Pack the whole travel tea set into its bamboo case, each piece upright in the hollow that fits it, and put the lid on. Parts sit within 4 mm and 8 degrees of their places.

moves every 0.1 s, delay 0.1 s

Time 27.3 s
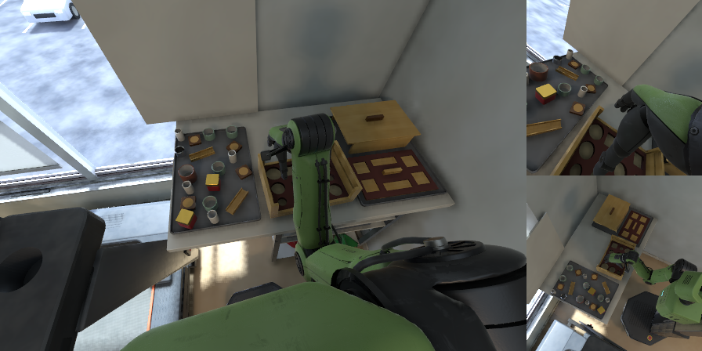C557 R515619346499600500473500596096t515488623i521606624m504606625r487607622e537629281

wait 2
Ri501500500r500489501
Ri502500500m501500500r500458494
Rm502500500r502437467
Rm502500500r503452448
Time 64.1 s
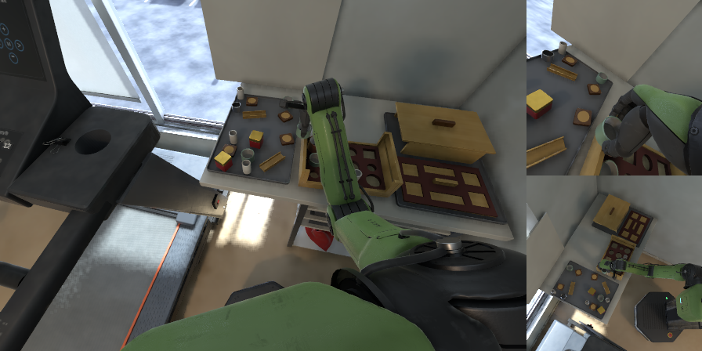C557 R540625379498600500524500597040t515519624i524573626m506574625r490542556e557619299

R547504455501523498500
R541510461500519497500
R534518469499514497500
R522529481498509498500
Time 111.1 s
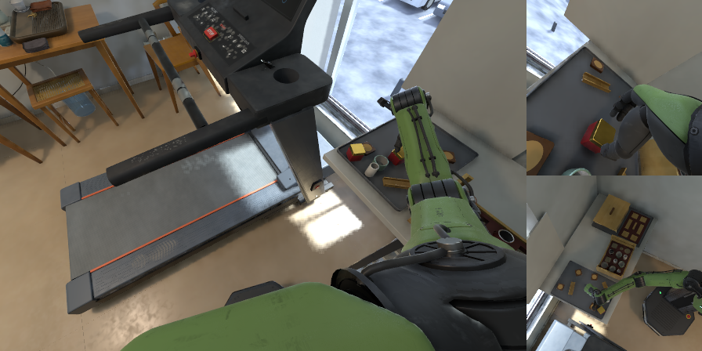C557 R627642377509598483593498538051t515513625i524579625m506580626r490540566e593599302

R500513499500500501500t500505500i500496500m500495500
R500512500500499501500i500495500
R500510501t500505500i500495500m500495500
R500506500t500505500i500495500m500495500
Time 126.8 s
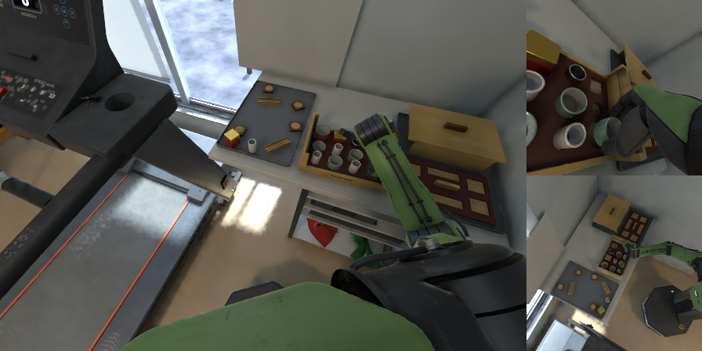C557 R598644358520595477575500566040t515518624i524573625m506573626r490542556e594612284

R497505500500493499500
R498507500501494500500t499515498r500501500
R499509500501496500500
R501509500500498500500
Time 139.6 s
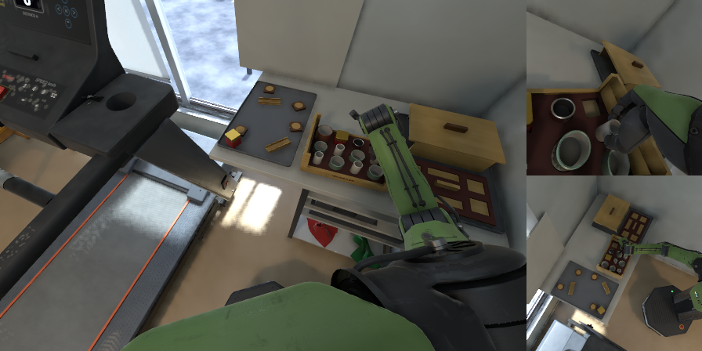C557 R603645370506600493591497540022t515528624i523566625m506564625r490543555e592610291

hold
hold
R498511503
hold
hold
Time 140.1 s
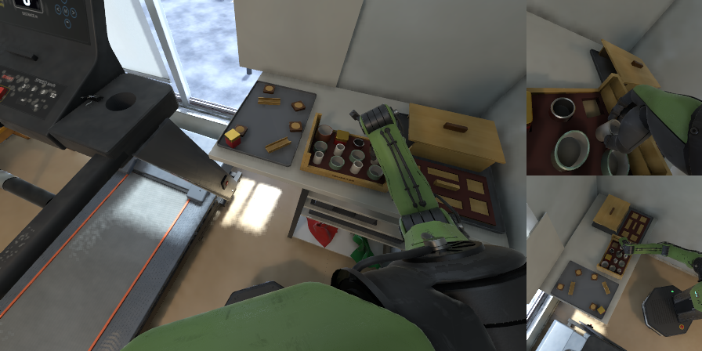C557 R604645370507600493591497540022t515528624i523566625m506564625r490543555e592610291

hold
hold
hold
hold
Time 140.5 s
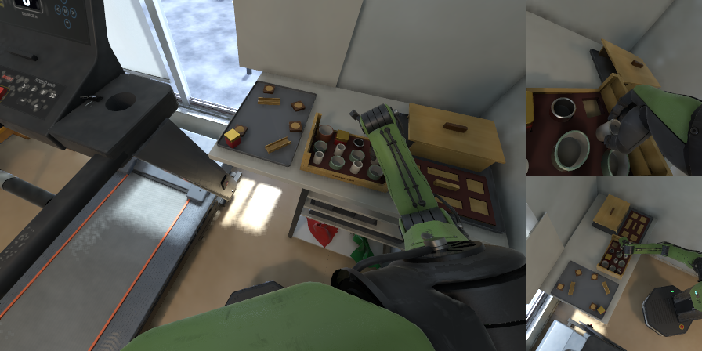C557 R603645370506600492592497540022t515528624i523566625m506564625r490543555e591610291

hold
hold
hold
hold
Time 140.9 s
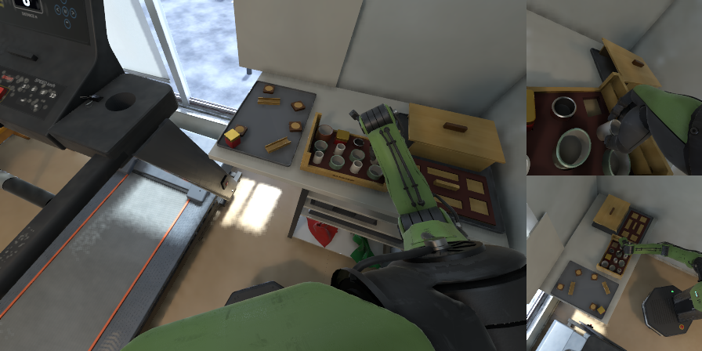C557 R603646370506600492592498540022t515528624i523566624m506564625r490543555e591610292

R499498501500500500500
R499489499501500499500
R499488500501500499500
Rt501510497i499495499
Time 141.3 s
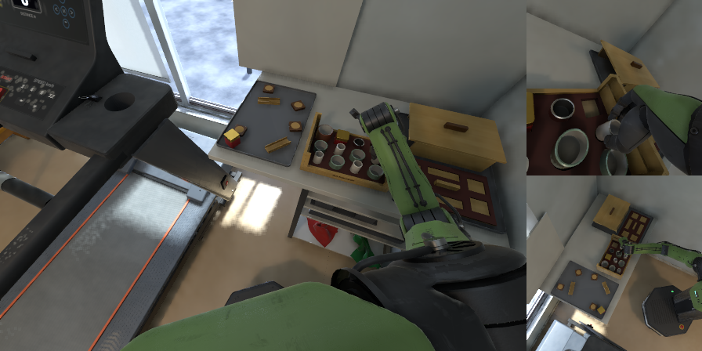C557 R603643369507599493592497540022t515528624i524566625m506565625r490543555e591610290

Rt501508498i499496500m500495498
hold
hold
hold
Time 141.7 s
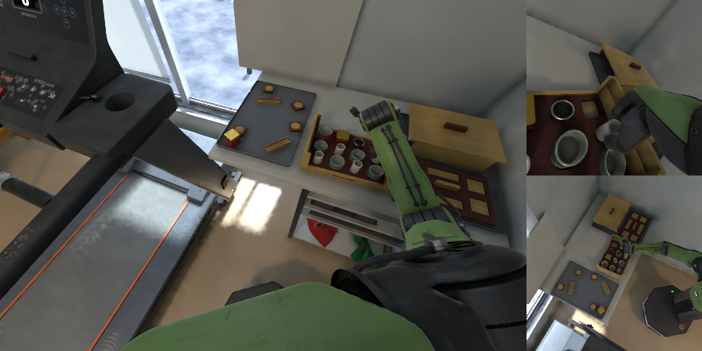C557 R602642369507600493592497540022t516528624i523566625m506565625r490543555e591609291

R501502500499505502500
R502504501499510503500
R502506502499513504500
R503506501499512504500
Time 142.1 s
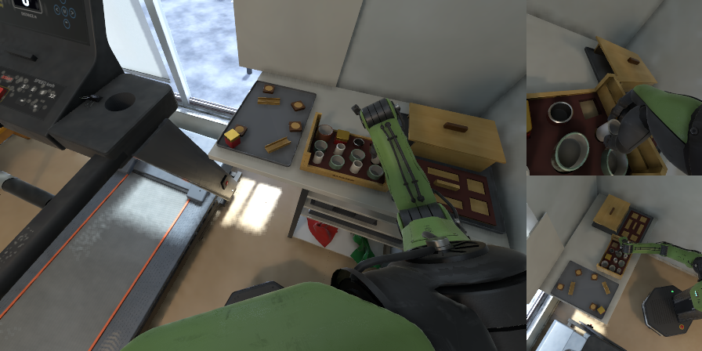C557 R603644370503600492595500531022t516528624i523566626m506564625r490543555e590609293

R504507499499508502500t499509498i500495498
R504510498t499511497m500495498
R503514499499501501500t499513497i499494499m500494498
R502517500499499502500i499495499
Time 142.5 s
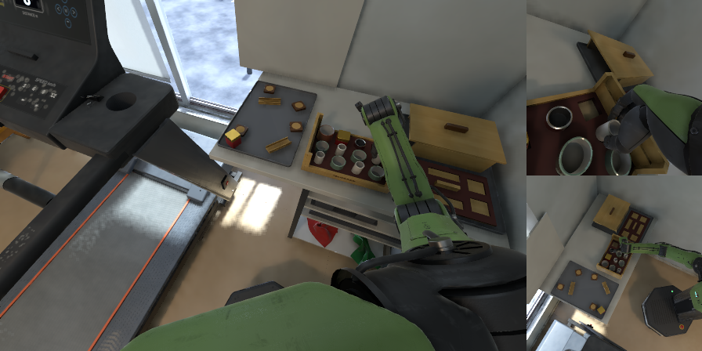C557 R604644370501600491597501523022t515527624i524565625m507564625r490543555e590609295

Rt501514496m499494497
hold
hold
R499516505
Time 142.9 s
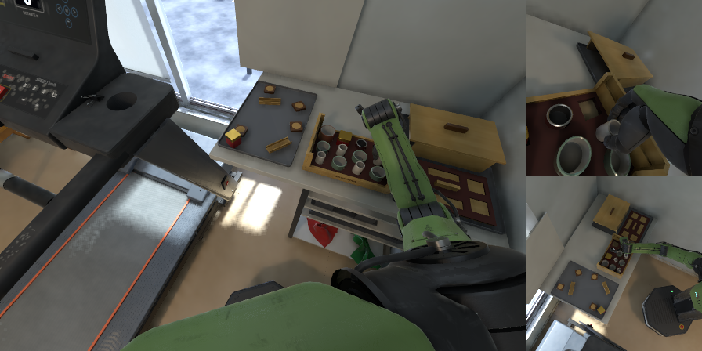C557 R606644369503600492597499525022t515528624i524565625m507564625r490543555e591609294

hold
hold
R497515506
hold
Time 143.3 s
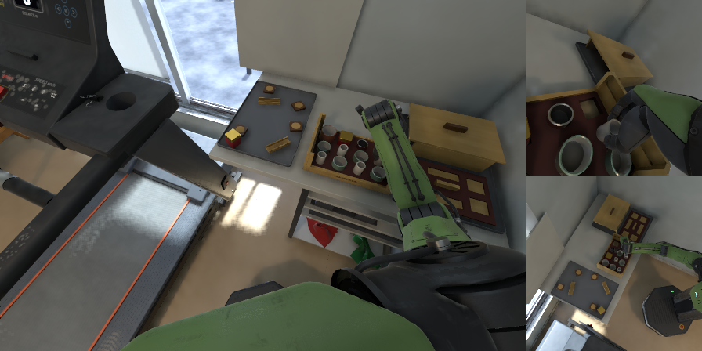C557 R606645369503600492597499525022t515528624i524566625m506564625r490543555e591609294

hold
hold
hold
hold
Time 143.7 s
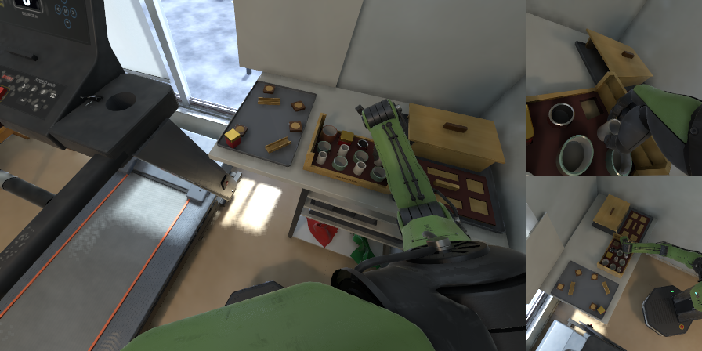C557 R606645369503600491597500525022t515529624i524566625m506565625r490543555e591609294

hold
hold
R496513506
hold
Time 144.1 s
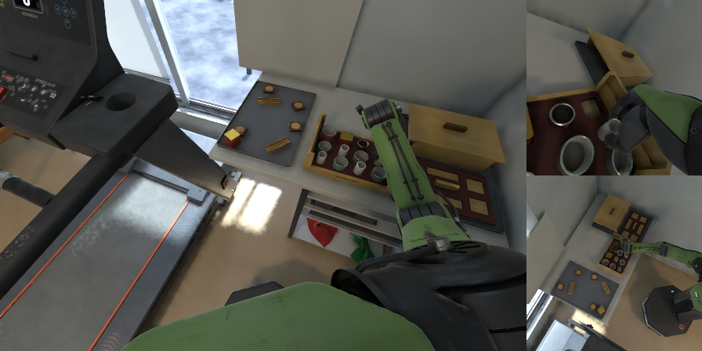C557 R606645369502600491597500524022t515529624i524566625m506565625r490543555e591609294

R496507504499500502500
R497498502500499500500
R497493501501499500500
R497493501501499500500t501510498i499495499m500494498
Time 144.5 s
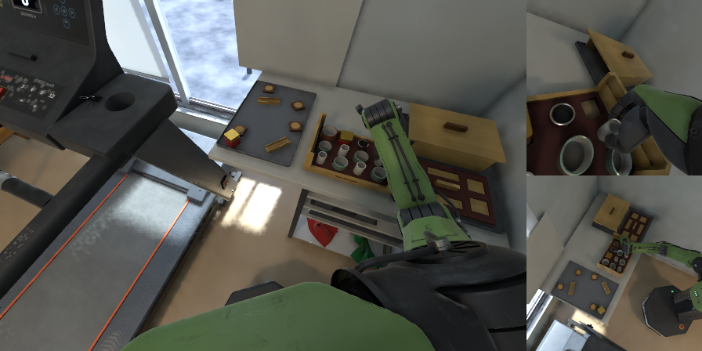C557 R605644368503600491597499525022t515529624i524567625m506565625r490543555e590609293

Rt501508498i499496499m500495498
hold
hold
hold
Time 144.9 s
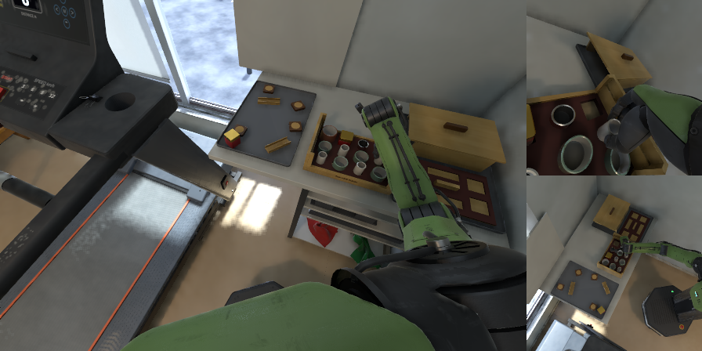C557 R604643369503600492597499526022t515529624i524567625m506565625r490543555e590609293

hold
hold
R496488501502504501500
R490476504504506502500
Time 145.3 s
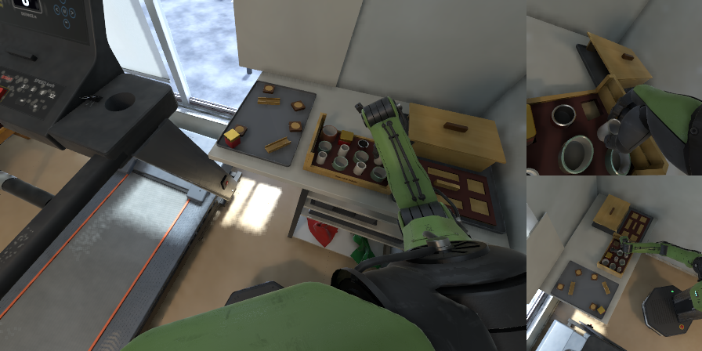C557 R604643369503600492597499525022t515529624i524567625m506565625r490543555e590609293

R475470509504501504500
R461473512502491506500
R452478515500481506500
R450484516499473505500
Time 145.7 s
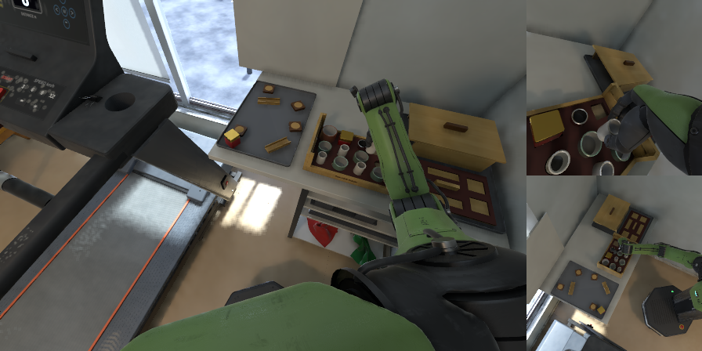C557 R592631373497600496595504530022t515529624i524567625m506565625r490543555e587608298

R450488516499469503500
R452490515499468502500
R453490515499469501500
R451490515499469500500
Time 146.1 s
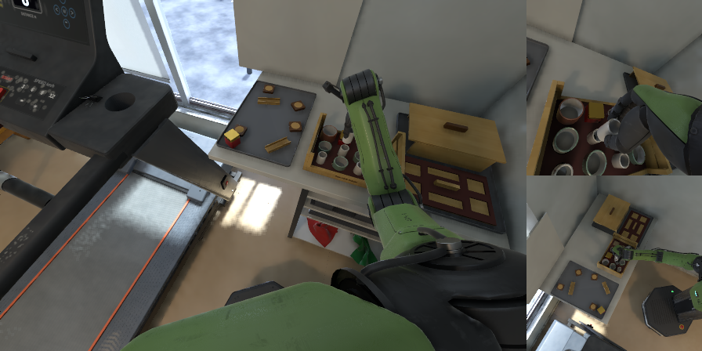C557 R572626379496600492573508567022t515529624i524567625m506565625r490543555e576611302

R450490515499468499500
R448490515500468499500
R445489515500468499500
R442489516501469499500
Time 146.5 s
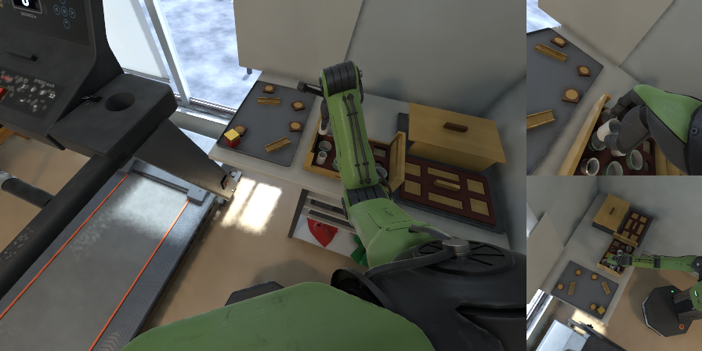C557 R551622385502600491536508593022t515529624i524567625m506565625r490543555e563612307

R442491516501471499500
R445495515501474499500
R456503511501479499500t500511497m500494498
R468509508501485499500t500509498m500495499
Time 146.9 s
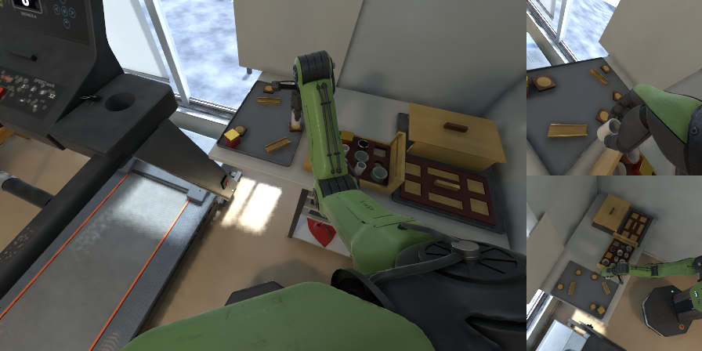C557 R528619391507600494497507600022t515529624i524567625m506565625r490543555e546610312

R484508504500492500500t500511497m500494498
R494503501t500508498m500495498
hold
hold
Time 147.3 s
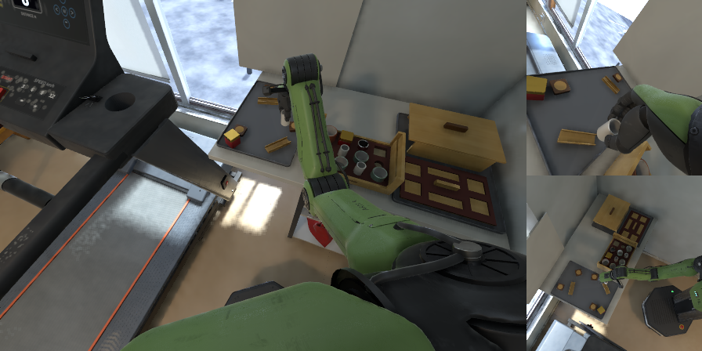C557 R522621392508599494487507599022t515529624i524567625m506565625r490543555e541610312

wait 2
B500500494
B500500484
B500500472
R502500500500500500500 B500500461
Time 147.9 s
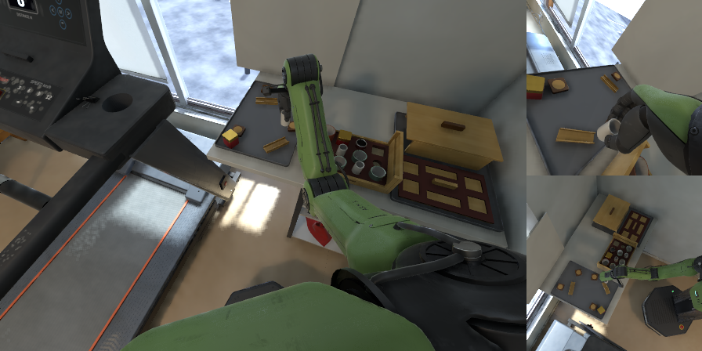C557 R522621392508599494487507599022t515529624i524567625m506565625r490543555e541610312

B500500450
B500500441
B500500433
R501499499 B500500428
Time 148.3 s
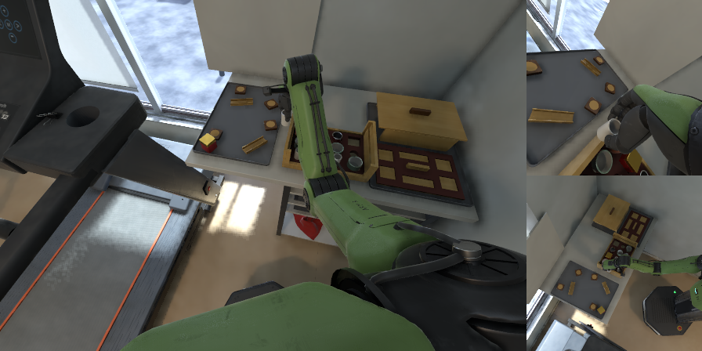C557 R523621392509599494487507599022t515529624i524567625m506565625r490543555e541610312

B500500423
B500500420
B500500418
B500500419
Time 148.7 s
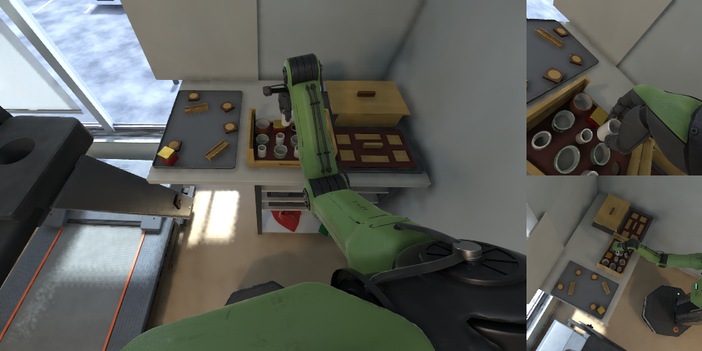C557 R523621392509599494487507599022t515529624i524567625m506565625r490543555e541610312

B500500422
B500500426
B500500431
B500500438
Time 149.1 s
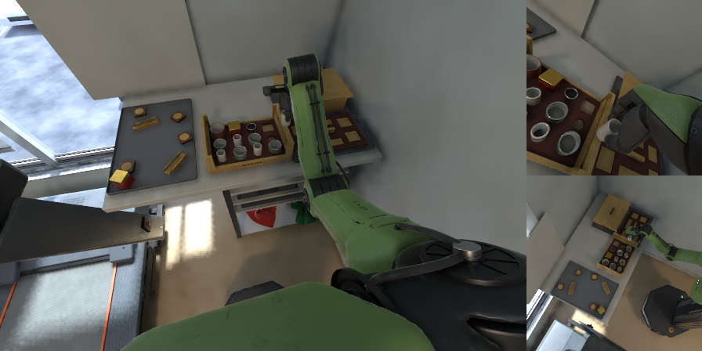C557 R523621392508599494487507599022t515529624i524567625m506565625r490543555e541610312

R500500500 B500500446
B500500456
R499500500 B500500467
B500500478
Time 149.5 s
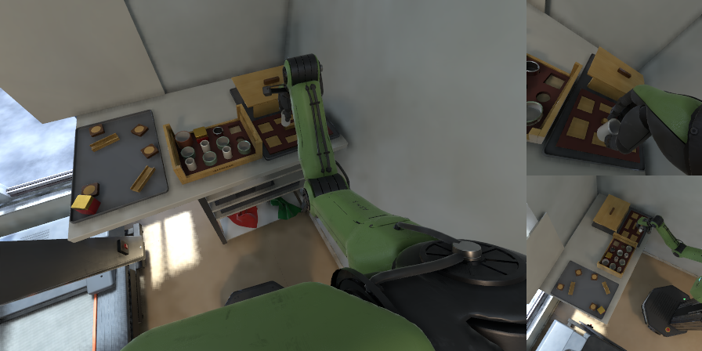C557 R523621392508599494487507599022t515529624i524567625m506565625r490543555e541610312

B500500490
R499499500
hold
hold
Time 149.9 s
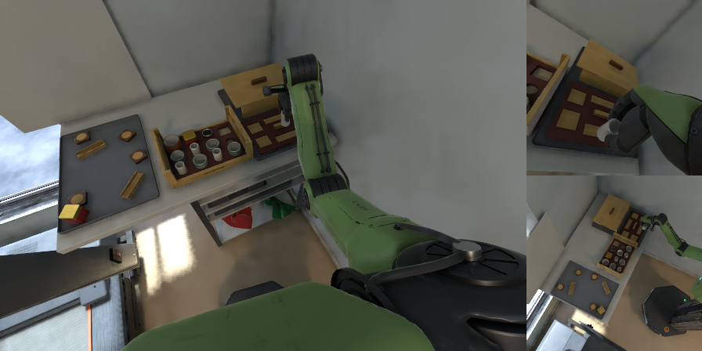C557 R522621392508600494487507599022t515529624i524567625m506565625r490543555e541610312

R500500500
hold
hold
R492495500500500502500
R482491500499500504500
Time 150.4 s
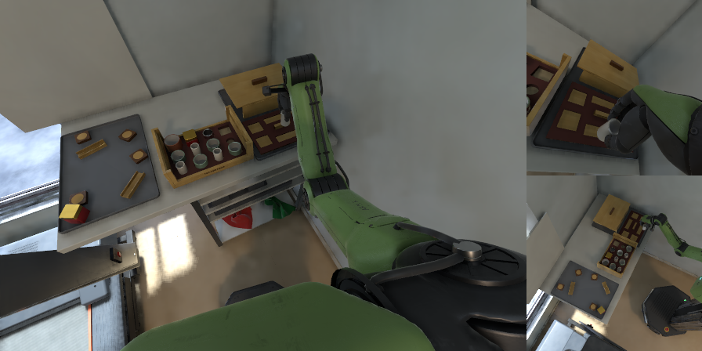C557 R522621392508600494487507599022t515529624i524567625m506565625r490543555e541610312

R467493501498496505500
R454498502498490504500
R443501504499483502500
R436503505500478500500
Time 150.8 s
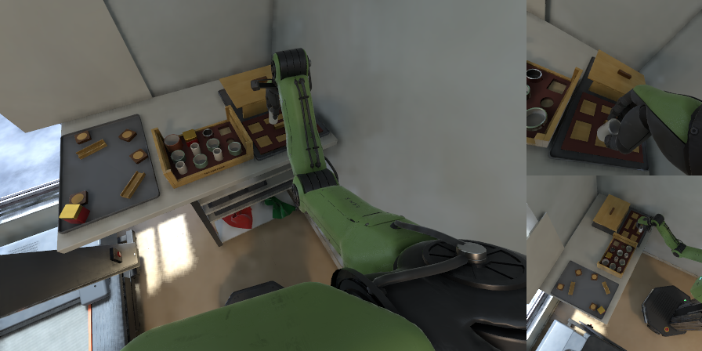C557 R510619392503600493480508598022t515529624i524567625m506565625r490543555e533607313

R435505504501477499500t501509498
R437508502502478499500t501511498i499495499m500494498
R447514500503482500500t501512497m500493498
R459522499502487500500t501513496i499494498m500493497
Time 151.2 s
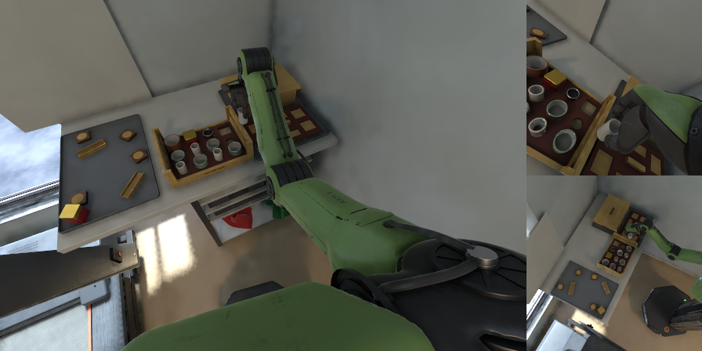C557 R484621394506600494451508587022t515529624i524567625m506565625r490543555e518600314

R476533499501492499500
R489540499500495499500
R497540499500498499500
R499532500
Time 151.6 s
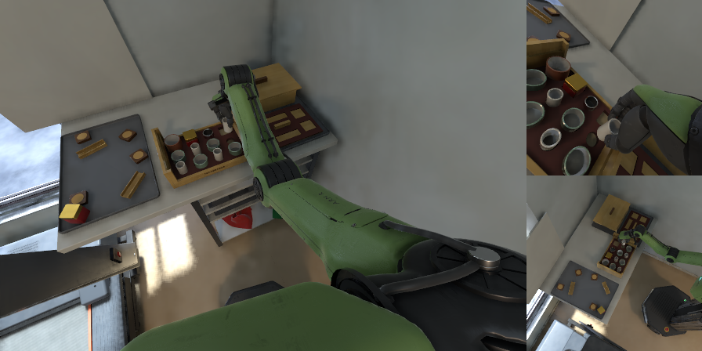C557 R472634394508600497439508579022t515529624i524567625m506565625r490543555e513600313

R500518500t501510497i499495499m500494498
Rt500508498i499496499m500495498
R501500500
hold
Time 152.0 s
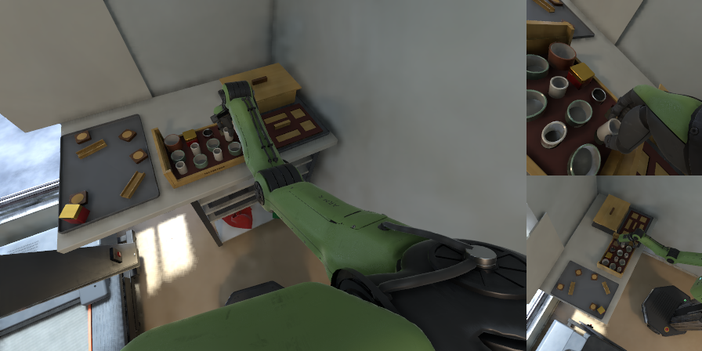C557 R472643394509600497439508579022t515529624i524567625m506565625r490543555e513601311

R500500500
hold
R500500500
R501501498501498499500
R501503497502496498500
R500505497
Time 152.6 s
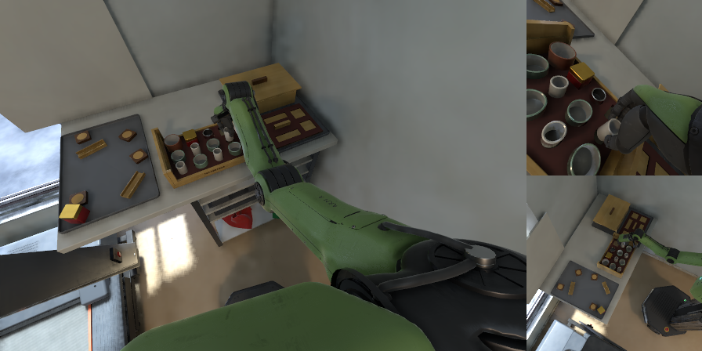C557 R472643394509600498438507578022t515529624i524567625m506565625r490543555e514602311

R500505499
R500506501
R500506502
R500507501
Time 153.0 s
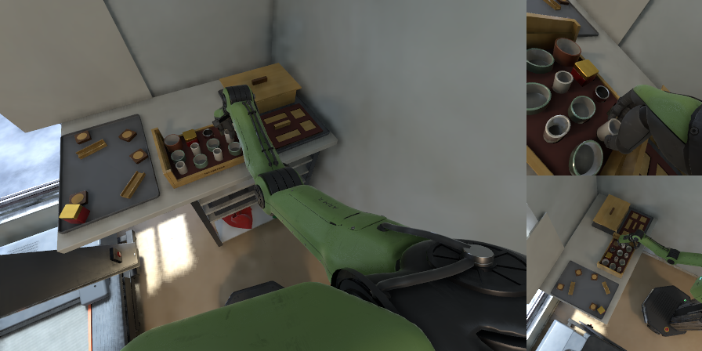C557 R472645393510599499436507576022t515529624i524567625m506565625r490543555e514603310

R500507499
R500506499
hold
hold
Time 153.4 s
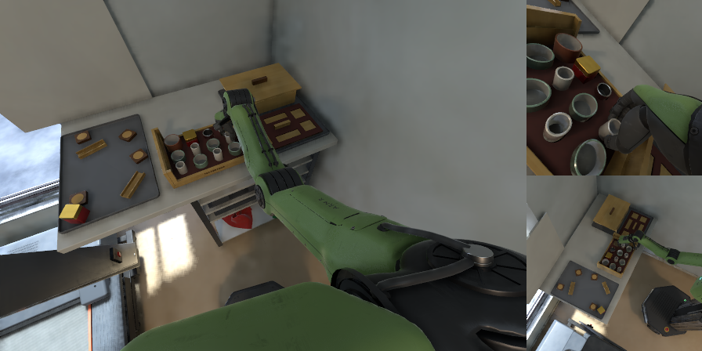C557 R472648393510599499436507577022t515529624i524567625m506565625r490543555e514603310

Rt501507499i499498500m500496499
Rt500502500i500499500m500499500
R500500499t500499500i500501500m500501500
R500498500t500498500i500502500m500502500
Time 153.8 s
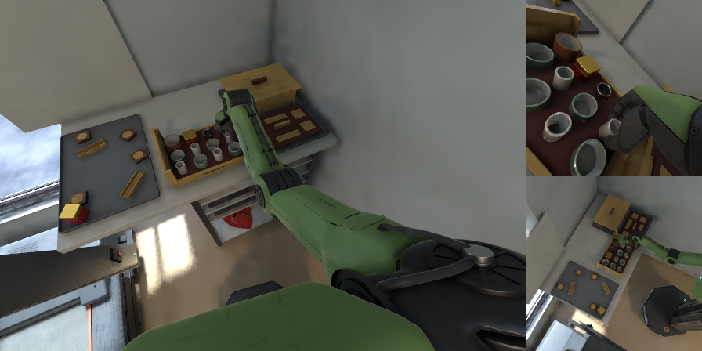C557 R472648393510599499436507577023t514528624i524567625m505566626r490543555e514603310

R500490500t500497500i500503500m500503500
R500480500
R500469500i500500499
R500462500i500499500m500502500r500498504
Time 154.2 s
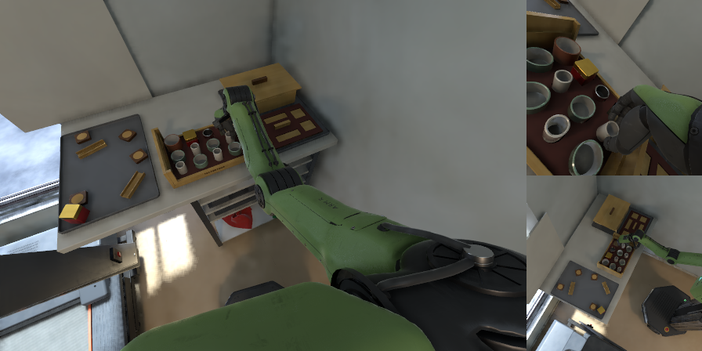C557 R473644393510599499436507577029t514525624i524570625m505569626r490543555e514603310

R499463500500500500500t501499500i500500501r500497506
R499471500i500501501m501501500r500498508
R500484500
R500494500t500499500r500500504
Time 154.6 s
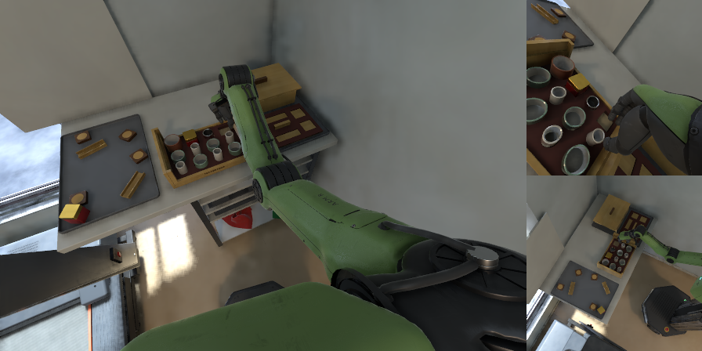C557 R472631393510600499436507576031t515524624i524570626m505570626r490540560e512600312

hold
R500500500500500500500
Rr500500501
B500500506
B500500516
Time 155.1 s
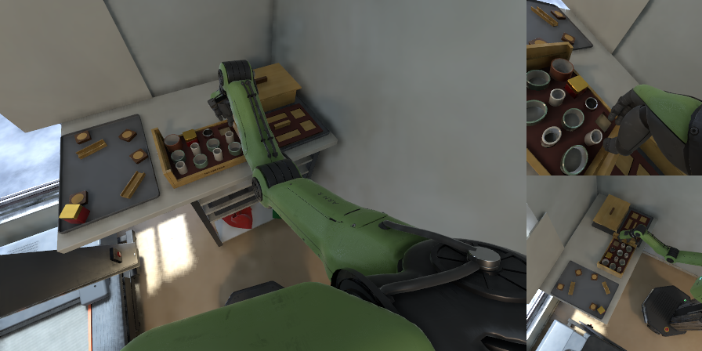C557 R473628393510600499436507576032t515523624i524570626m506570626r490540566e512599313

R499500500 B500500530
R498500500 B500500541
R498500500 B500500552
R499500500 B500500560
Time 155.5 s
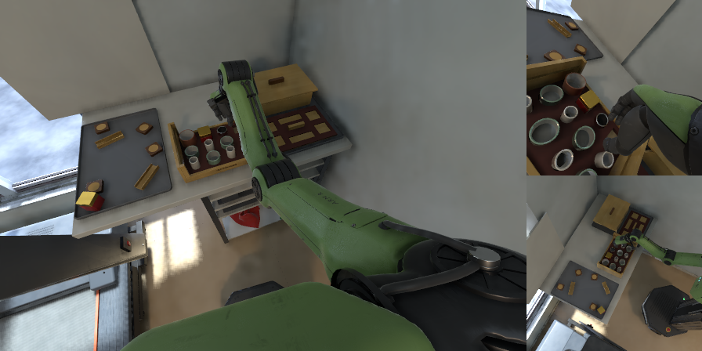C557 R472628393510600499436507576032t515523624i524570626m506570626r490540566e514599313

R499500500 B500500568
B500500573
R499500499 B500500578
B500500581
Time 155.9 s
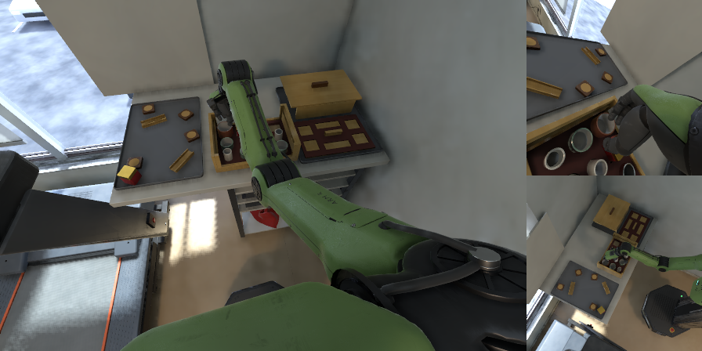C557 R472628393509600499436507576032t515523624i524570626m506570626r490540566e514599313

B500500581
B500500579
B500500577
B500500572
